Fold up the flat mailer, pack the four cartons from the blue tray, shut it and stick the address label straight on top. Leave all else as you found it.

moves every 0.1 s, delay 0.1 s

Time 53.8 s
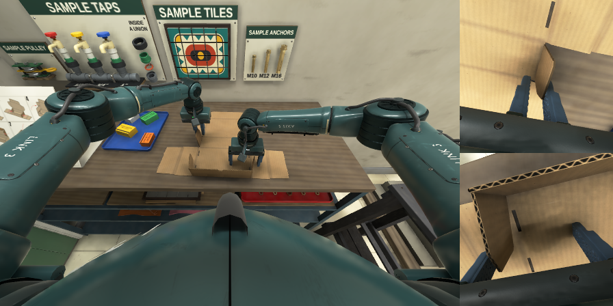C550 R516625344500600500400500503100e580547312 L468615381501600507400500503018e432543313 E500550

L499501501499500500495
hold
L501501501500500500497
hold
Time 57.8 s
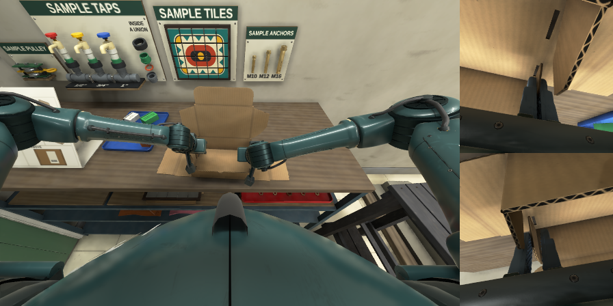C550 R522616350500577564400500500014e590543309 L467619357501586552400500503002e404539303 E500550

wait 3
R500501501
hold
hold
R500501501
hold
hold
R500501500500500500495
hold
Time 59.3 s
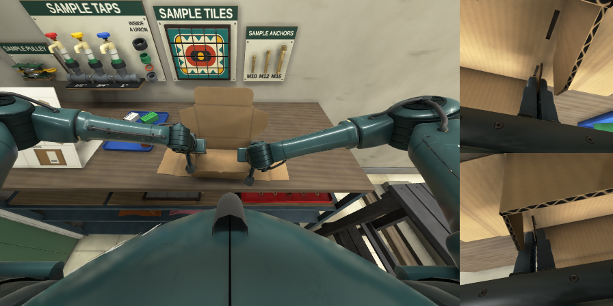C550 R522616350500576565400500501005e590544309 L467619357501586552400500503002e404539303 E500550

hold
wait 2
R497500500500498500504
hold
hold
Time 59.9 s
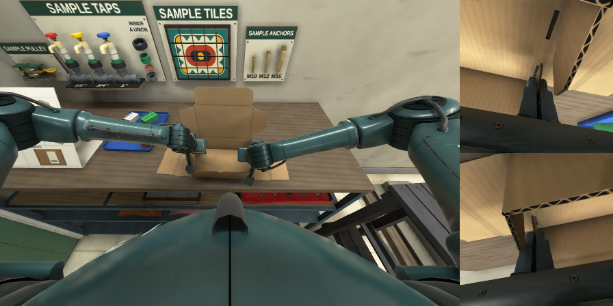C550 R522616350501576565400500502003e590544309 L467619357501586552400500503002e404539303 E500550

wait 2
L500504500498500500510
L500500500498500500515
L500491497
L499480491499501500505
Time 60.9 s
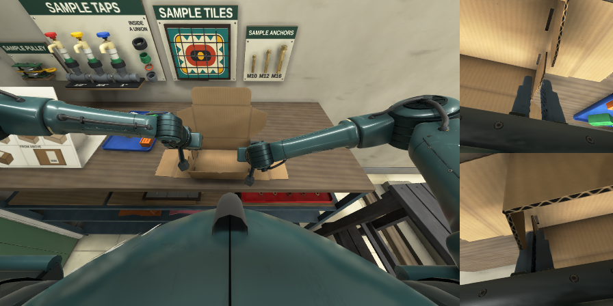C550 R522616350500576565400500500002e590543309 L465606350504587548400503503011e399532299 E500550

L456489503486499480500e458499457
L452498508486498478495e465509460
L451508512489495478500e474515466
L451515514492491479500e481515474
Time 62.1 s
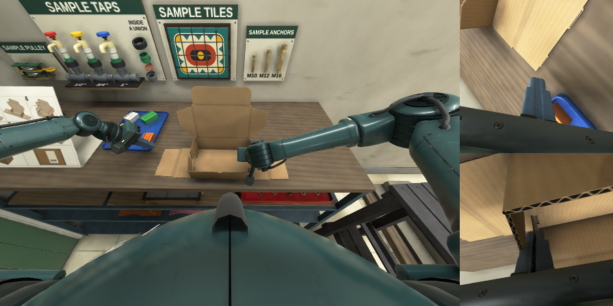C550 R522616350500576565400500500002e590542309 L422613358550579534424559475000e377542272 E500550

hold
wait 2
L501499499
hold
hold
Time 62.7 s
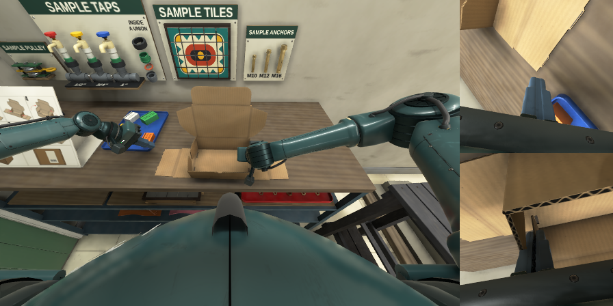C550 R522616350500576565400500500002e590542309 L422613358550579535423559475000e377541272 E500550

hold
L507494494503501505510
L515487487506502510517
L523480480509503515500
L528477476510504518517
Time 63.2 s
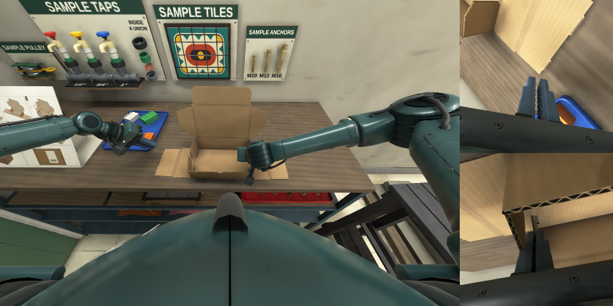C550 R522616350500576565400500500002e590542309 L425610356545581537419555478010e376539270 E500550

L533477476512504520500
L536481477513504520510
L541487479512504519500e511494522
L544492482512504518506e521496537
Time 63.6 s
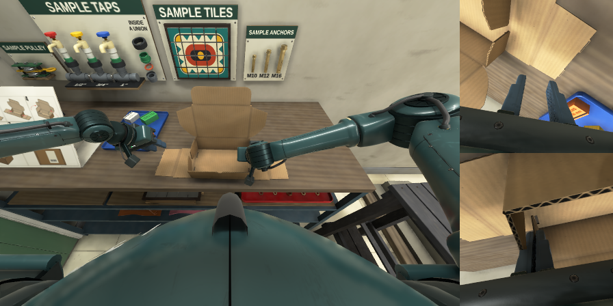C550 R522616350500576565400500500002e590542309 L439602345523584548406532490035e375534269 E500550

L546498486512504518500
L545504490511503516500
L535517504508502511500
L522529517504502507495e533516532
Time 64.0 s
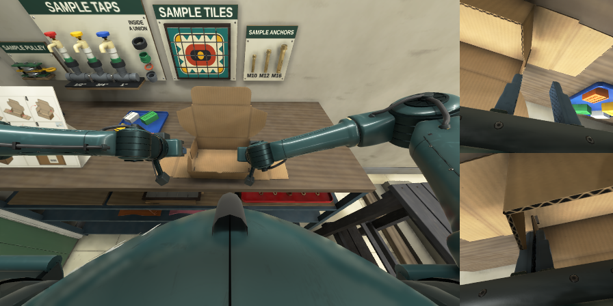C550 R522616350500576565400500500002e590542309 L458600339504579561400507499041e386534287 E500550

L510533523502501503500e522515519
L504528522501500501485e513511511
L502520516500500500500
L503512511500500500486
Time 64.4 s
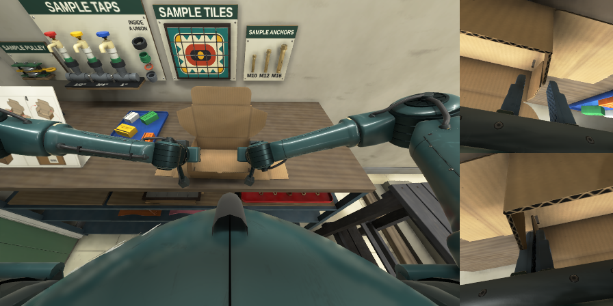C550 R522616350500576565400500500002e590542309 L464612347500576565400500500028e397540297 E500550

L504506506
L504503503
hold
hold
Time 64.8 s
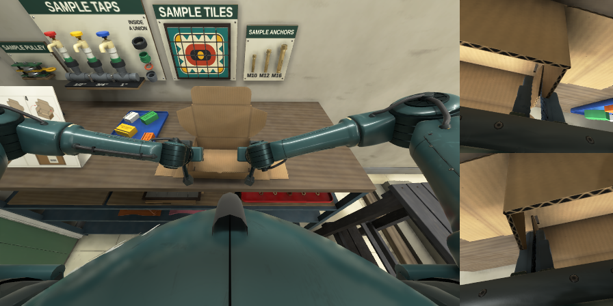C550 R522616350500576565400500500002e590542309 L465616351500576565400500500014e399542299 E500550

hold
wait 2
L499500500
hold
hold
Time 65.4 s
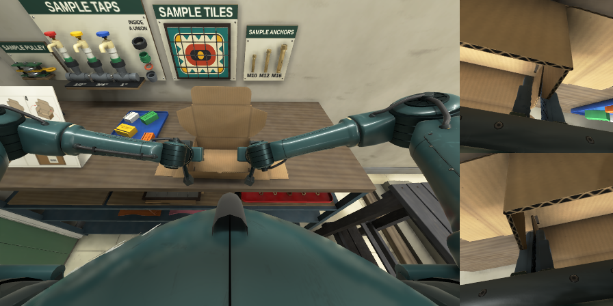C550 R522616350500576565400500500002e590542309 L465616351500576565400500500014e399542299 E500550

hold
L500500497
L500500495500500500496
L500500496
L500500499500500500497
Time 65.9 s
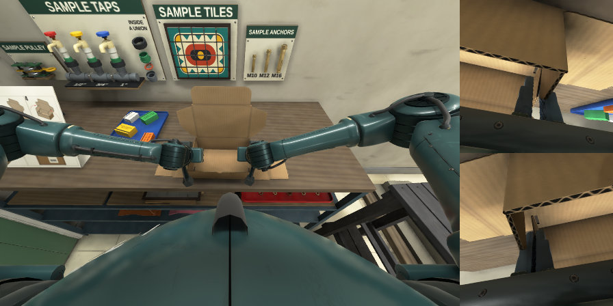C550 R522616350500576565400500500002e590542309 L465616349500576565400500500009e399542299 E500550

hold
L500500500499500500497
hold
L501500500500500500500
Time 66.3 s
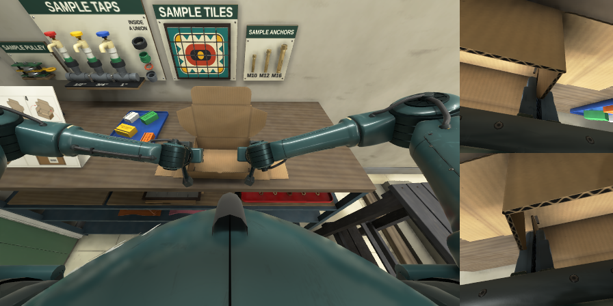C550 R522616350500576565400500500002e590542309 L465616349500577564400500500003e399542298 E500550

hold
hold
L500500500500500500504
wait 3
R500500500499500500510
R500499500499500500514
R500493496
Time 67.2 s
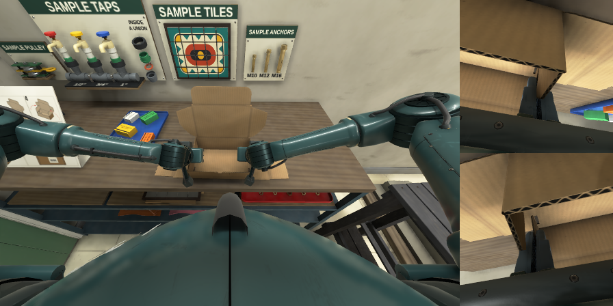C550 R522616350500576564400500500007e590542309 L465616349500576564400500500003e399542298 E500550

R500485489500500500503
R500476481
R502471477499500501495
R511473484493499506500
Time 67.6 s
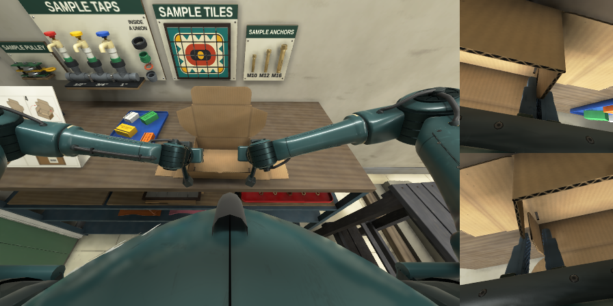C550 R522610345500577564400500500019e592539308 L465616349500576564400500500003e399542298 E500550

R521479493487498511492
R528487504483497514500
R531495511482497516500
R535501515483499518500
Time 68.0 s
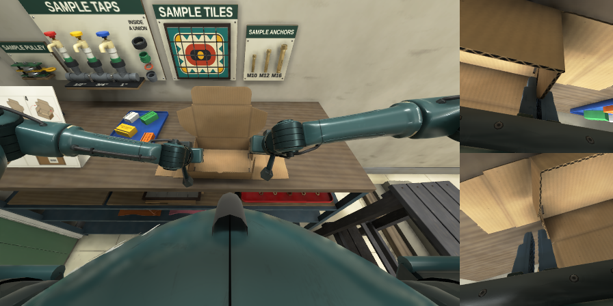C550 R529601341488585551401487499007e607532300 L465616349500576564400500500003e399542298 E500550

R540506516485502519493
R543512515488505519500
R544517514491508518500
R542520512494510516500
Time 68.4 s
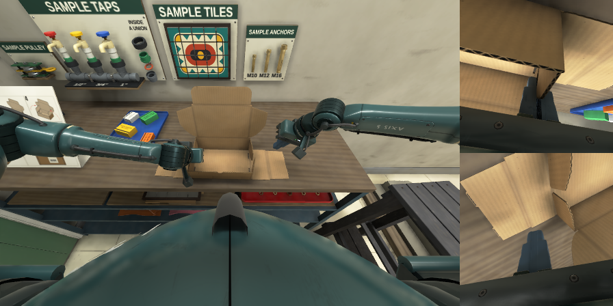C550 R545603348465588532408461507000e622534285 L465616349500576565400500500003e399542298 E500550

R539521511497511514500
R532518509498510511500
R525514507499508508500
R514507504499504504500
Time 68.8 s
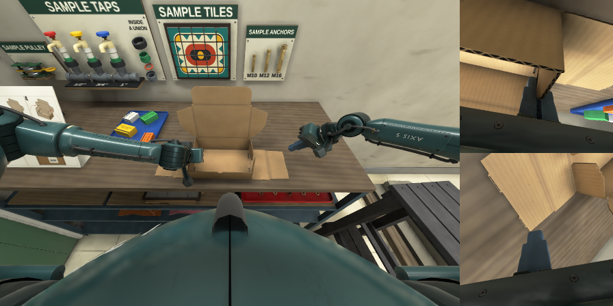C550 R562611354452581533420444523000e627540276 L465616349500576565400500500003e399542298 E500550

hold
R499500500500500500500
hold
hold
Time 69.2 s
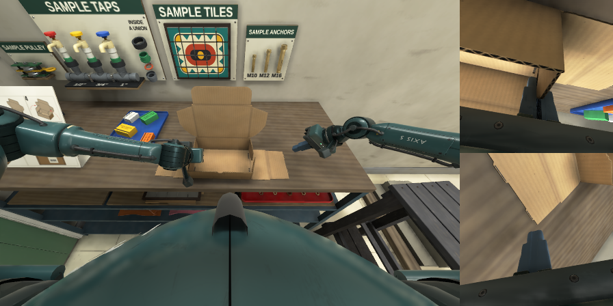C550 R565613355450580534424441526000e628542275 L465616349500576565400500500003e399542298 E500550

hold
R500500500
hold
R500499499
hold
R500500500
hold
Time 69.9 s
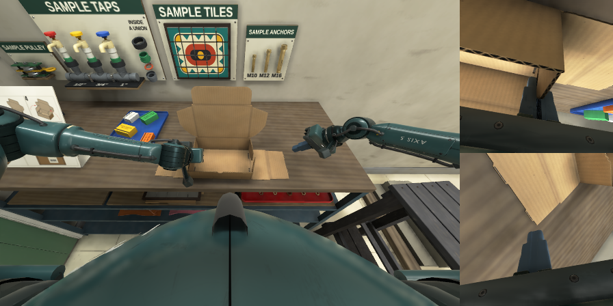C550 R565613355450580534424441526000e628542274 L465616349500576565400500500003e399542298 E500550

hold
R498510500 L499501500500500496500
R496520500e495505508 L498501500500500492500
R496522500500501500500e495504508 L497500500499500491500
R496517501 L497500500499501492500
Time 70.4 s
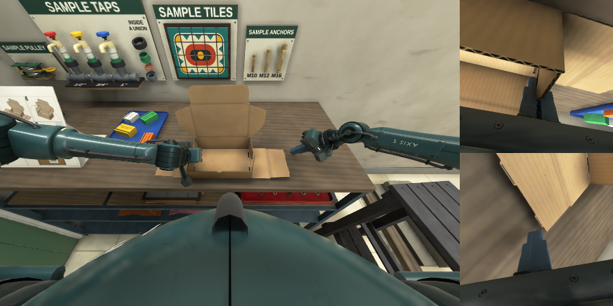C550 R564618355450580534424441526000e627543276 L465616349505576565400507500003e397543297 E500550

R491511501
R486505500 L499501500500500498500
R483500500500499501500
R483497501501498501500 L500501500500500500500
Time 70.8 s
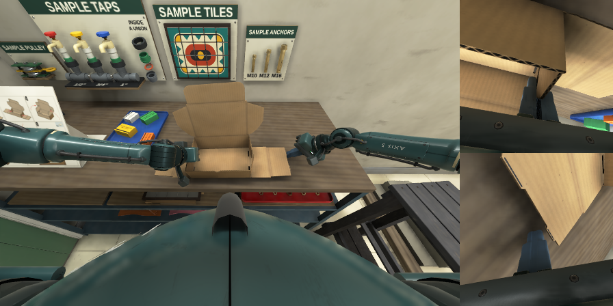C550 R560622355450580535424441526000e625544279 L464616349510576565401512501003e393543294 E500550

R483489501502497502500 L501501500500500503500
R481480501503496502500 L503501500500500506500
R480473501504495502500 L504500500500500508504
R479472500504494501514 L504500500500500508500
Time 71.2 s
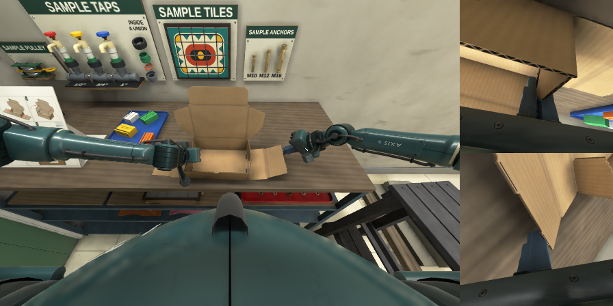C550 R553616355447577535424438521000e624544281 L464616349505576565400506500003e395543295 E500550

R479473500503495500500 L503502500
R479477501503496501528 L502504500500500502504
R479480502503496501500 L500507500
R478484501503496501524e494493509 L500509500e504501503
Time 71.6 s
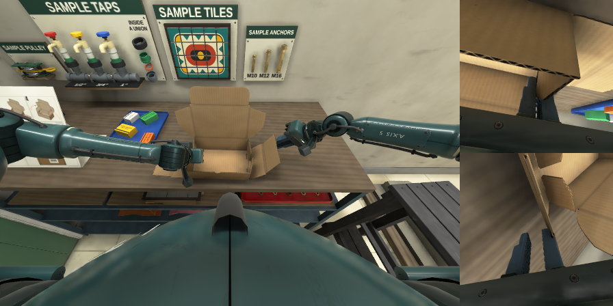C550 R544606355444575535424436513022e623541282 L465616349501576565400500501004e398543298 E500550

R475487501503495500500 L499512500
R473490501504495500520 L499514499499500500504
R472494500504495500500 L500512499
R472500500503496501517 L501511499
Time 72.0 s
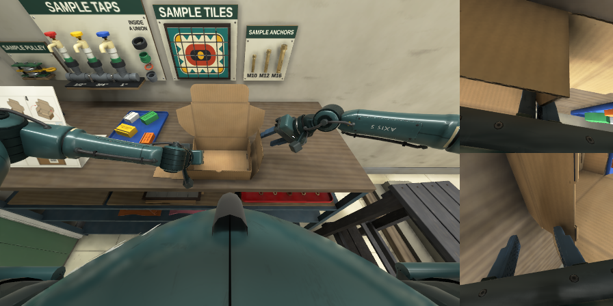C550 R534600355441573535423436504054e620538287 L465618349501576565400500501004e399544299 E500550

R473507501 L501509499
R475514501
R475520501
R476523500500500498493
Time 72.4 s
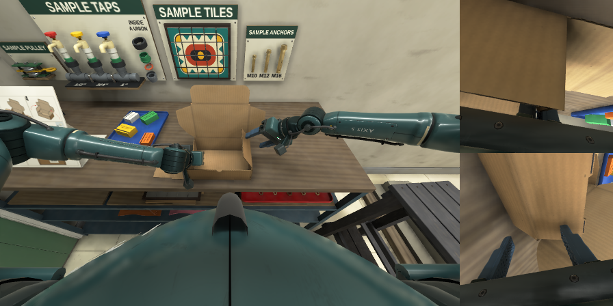C550 R523603355439571535424435501068e615540293 L465620350501576565400501501004e399545299 E500550

R484519500500500492500e479499518
R492511500499500485488
R499507501499500481500
R501507501499500480495
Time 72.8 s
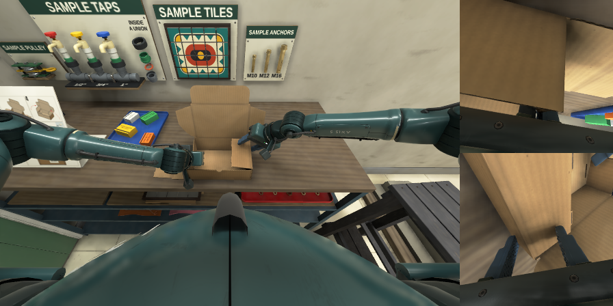C550 R517610355450579535415447501055e606540300 L465620350501576565400501501004e399545299 E500550

R502508501499500480500
R502508500499500480494
R503508500499500480500
R504508500499500480490
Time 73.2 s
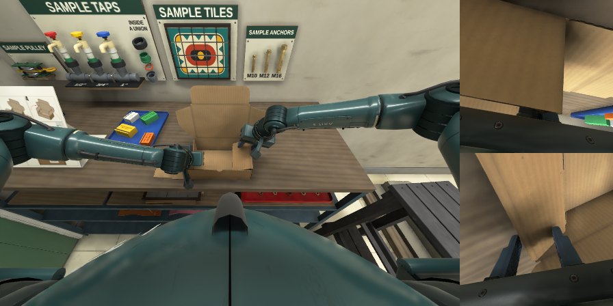C550 R517612355474590535404472501045e597535306 L465620349501576565400500501003e399545299 E500550

R504509500499500480492
R504512500500500482496
R504515498505500488500
R504516496511500495497
